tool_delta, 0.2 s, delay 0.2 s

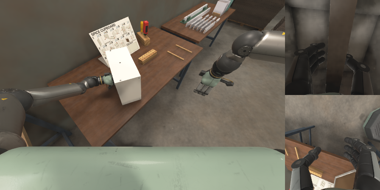R 351 493 378, 9 97 25, -43 26 -86, 63, tips 0 -41 145, 23 40 147, 0 40 147, -23 39 147. L -132 562 519, 93 12 34, -34 0 94, 40, tips 0 30 145, 23 -28 147, 0 -28 146, -23 -28 147. Base. Head 0 57. Camera 696, 0 84 54, 100 0 0

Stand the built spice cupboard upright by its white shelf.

R500500500500500500499t500500500m500500500r500500500 L500499500500500500498t500498500i500503500m500501501r500502500 B500500500
